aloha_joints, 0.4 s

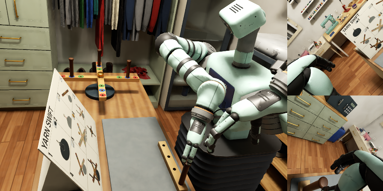R joints 123 4 -80 89 93 -76 96, 336 263 156, 0 0 -100, 71 71 0, 38, tips 12 14 105, 20 65 105, 5 65 105. L joints 72 125 -33 107 143 -92 45, 381 432 370, 0 0 -100, -100 0 0, 81, tips 13 10 103, 18 -89 104, 3 -90 105. Torso joints 220. Base. Camera 647 684 626, -27 -83 -50, -96 24 13
[1.248, 2.189, -0.575, 1.876, 2.503, -1.609, 0.779, 1.00, 0.013, 0.010, 0.103, 0.018, -0.089, 0.104, 0.003, -0.090, 0.105, 2.139, 0.074, -1.400, 1.547, 1.626, -1.319, 1.672, 0.47, 0.012, 0.014, 0.105, 0.020, 0.065, 0.105, 0.005, 0.065, 0.105, 0.220, 0.000, 0.000, 0.000]

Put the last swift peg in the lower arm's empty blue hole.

[1.249, 2.189, -0.575, 1.875, 2.503, -1.609, 0.779, 1.00, 0.013, 0.010, 0.103, 0.018, -0.089, 0.104, 0.003, -0.090, 0.105, 2.129, 0.073, -1.403, 1.547, 1.615, -1.310, 1.661, 0.47, 0.012, 0.014, 0.105, 0.020, 0.065, 0.105, 0.005, 0.065, 0.105, 0.220, 0.000, 0.000, 0.000]
